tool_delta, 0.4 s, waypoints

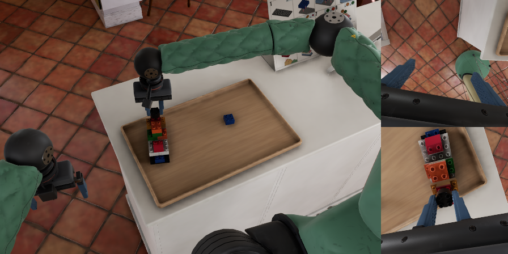R -108 907 747, 0 100 0, -99 0 -14, 30. L -309 803 387, 0 100 0, 97 0 26, 110. Base. Camera 1033, 1 80 60, 100 -1 0

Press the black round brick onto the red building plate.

R500500513500500500491 L500500500500500500500 B500500500
